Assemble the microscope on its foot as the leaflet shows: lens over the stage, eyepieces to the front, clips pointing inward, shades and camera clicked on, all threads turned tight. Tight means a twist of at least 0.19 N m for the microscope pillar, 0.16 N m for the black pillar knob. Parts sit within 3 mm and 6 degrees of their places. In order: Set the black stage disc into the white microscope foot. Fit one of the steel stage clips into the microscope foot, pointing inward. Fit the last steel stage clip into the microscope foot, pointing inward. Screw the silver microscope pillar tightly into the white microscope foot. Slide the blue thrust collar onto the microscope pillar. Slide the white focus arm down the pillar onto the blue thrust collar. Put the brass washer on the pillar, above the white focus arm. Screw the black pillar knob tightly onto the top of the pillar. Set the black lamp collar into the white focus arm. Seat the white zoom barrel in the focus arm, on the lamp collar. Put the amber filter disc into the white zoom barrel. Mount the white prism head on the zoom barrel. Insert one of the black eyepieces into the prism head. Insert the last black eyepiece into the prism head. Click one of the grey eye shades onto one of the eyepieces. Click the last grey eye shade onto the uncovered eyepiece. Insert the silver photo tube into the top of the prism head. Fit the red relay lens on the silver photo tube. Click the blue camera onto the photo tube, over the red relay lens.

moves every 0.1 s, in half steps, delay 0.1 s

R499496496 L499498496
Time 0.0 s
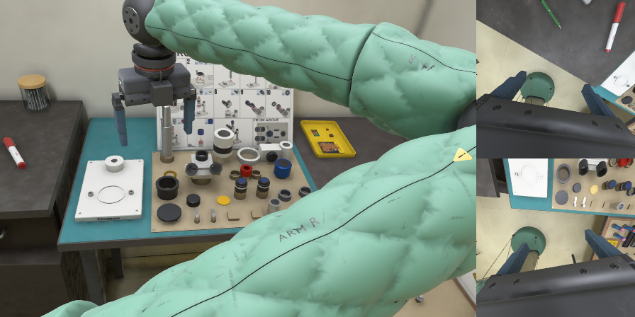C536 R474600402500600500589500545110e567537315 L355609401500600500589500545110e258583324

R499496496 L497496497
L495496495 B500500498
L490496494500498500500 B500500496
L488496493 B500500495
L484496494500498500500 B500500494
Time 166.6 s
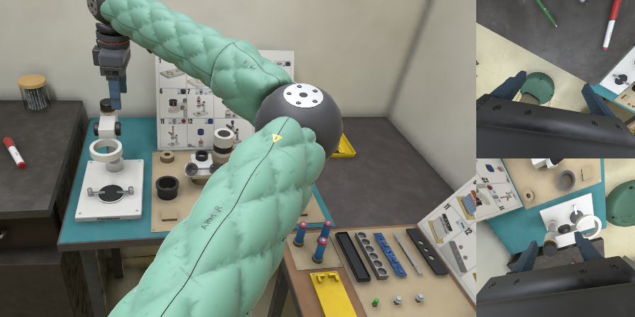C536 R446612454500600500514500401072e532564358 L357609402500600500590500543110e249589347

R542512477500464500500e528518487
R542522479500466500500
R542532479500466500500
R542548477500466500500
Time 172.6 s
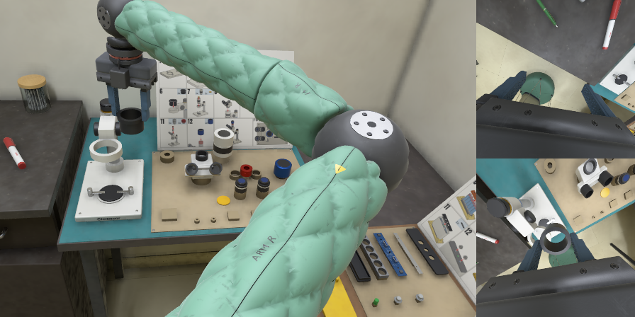C536 R451609435500600501599500489056e546566350 L357609402500600500590500543110e249589347

R466490488500476500500
R477496491500484502500
R475504490500480502500
R468516487502476500500
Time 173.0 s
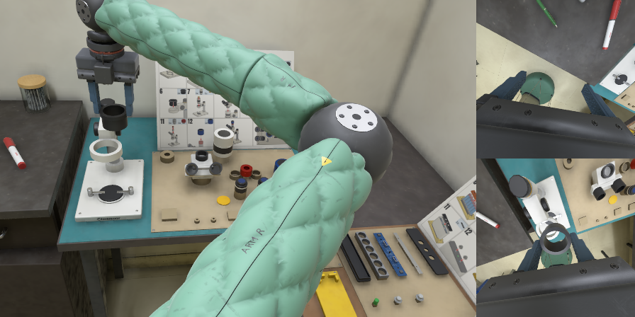C536 R444608433499600501600501506056e543566352 L357609402500600500590500543110e249589347

R471538491502480500500e478520520
R482554494500486500500e485528516
R493546498
R501532498
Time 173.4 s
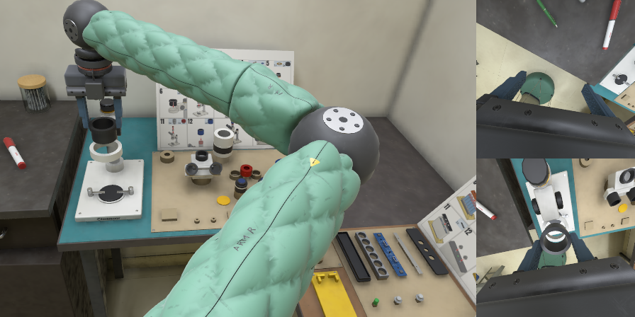C536 R440618432500600502599500517056e541570354 L357609402500600500590500543110e249589347

R503514497
hold
hold
hold
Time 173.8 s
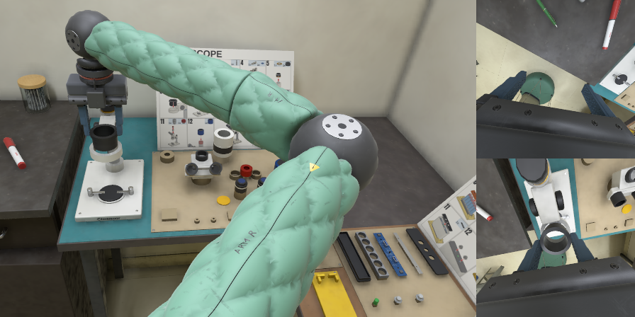C536 R440620432500600502599500517056e541571354 L357609401500600500590500543110e249589347

R501498498
hold
hold
hold
hold
